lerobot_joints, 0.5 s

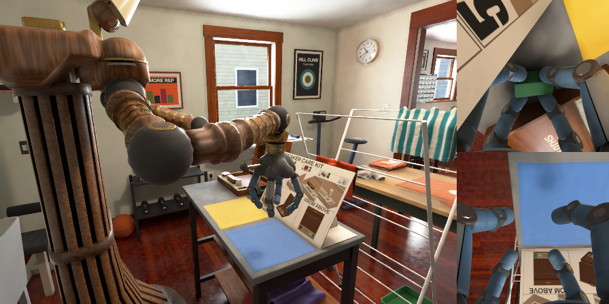R joints 96 77 -93 123 78 -95 -12, 465 -528 192, -1 0 -100, 78 63 -1, 75, tips 0 -48 179, 48 0 179, 0 47 179, -47 0 179. L joints -5 68 -80 43 71 -91 60, 749 -91 33, -17 9 -98, -96 -22 15, 33, tips 0 26 178, 26 1 178, -1 -26 178, -27 -1 178. Torso joints 416. Base. Camera -6 -1088 539, 47 86 -22, 87 -49 -3
{"right_j1.pos": 95.6, "right_j2.pos": 77.3, "right_j3.pos": -92.8, "right_j4.pos": 123.4, "right_j5.pos": 77.8, "right_j6.pos": -95.2, "right_j7.pos": -11.5, "right_grip.pos": 39, "right_thumb_x.pos": 0.0, "right_thumb_y.pos": -47.7, "right_thumb_z.pos": 178.9, "right_index_x.pos": 47.5, "right_index_y.pos": 0.0, "right_index_z.pos": 178.5, "right_middle_x.pos": 0.0, "right_middle_y.pos": 47.4, "right_middle_z.pos": 178.5, "right_ring_x.pos": -47.3, "right_ring_y.pos": 0.0, "right_ring_z.pos": 178.5, "left_j1.pos": -5.1, "left_j2.pos": 68.1, "left_j3.pos": -79.5, "left_j4.pos": 43.2, "left_j5.pos": 71.2, "left_j6.pos": -91.1, "left_j7.pos": 60.3, "left_grip.pos": 17, "left_thumb_x.pos": 0.0, "left_thumb_y.pos": 26.3, "left_thumb_z.pos": 177.8, "left_index_x.pos": 26.1, "left_index_y.pos": 1.0, "left_index_z.pos": 177.8, "left_middle_x.pos": -1.3, "left_middle_y.pos": -26.4, "left_middle_z.pos": 177.9, "left_ring_x.pos": -27.0, "left_ring_y.pos": -1.1, "left_ring_z.pos": 177.8, "t1.pos": 415.7, "forward.pos": 0.0, "left.pos": 0.0, "turn_left.pos": 0.0}

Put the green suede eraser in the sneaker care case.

{"right_j1.pos": 95.7, "right_j2.pos": 77.3, "right_j3.pos": -92.7, "right_j4.pos": 123.5, "right_j5.pos": 77.9, "right_j6.pos": -95.3, "right_j7.pos": -11.4, "right_grip.pos": 39, "right_thumb_x.pos": 0.0, "right_thumb_y.pos": -47.8, "right_thumb_z.pos": 178.9, "right_index_x.pos": 47.8, "right_index_y.pos": 0.0, "right_index_z.pos": 178.6, "right_middle_x.pos": 0.0, "right_middle_y.pos": 47.7, "right_middle_z.pos": 178.6, "right_ring_x.pos": -47.6, "right_ring_y.pos": 0.0, "right_ring_z.pos": 178.6, "left_j1.pos": 1.4, "left_j2.pos": 69.6, "left_j3.pos": -81.2, "left_j4.pos": 55.4, "left_j5.pos": 73.1, "left_j6.pos": -95.1, "left_j7.pos": 67.7, "left_grip.pos": 10, "left_thumb_x.pos": 0.0, "left_thumb_y.pos": 22.3, "left_thumb_z.pos": 175.7, "left_index_x.pos": 20.9, "left_index_y.pos": -0.9, "left_index_z.pos": 175.7, "left_middle_x.pos": 1.7, "left_middle_y.pos": -20.3, "left_middle_z.pos": 174.8, "left_ring_x.pos": -20.0, "left_ring_y.pos": 3.0, "left_ring_z.pos": 174.8, "t1.pos": 415.4, "forward.pos": 0.0, "left.pos": 0.1, "turn_left.pos": 0.0}
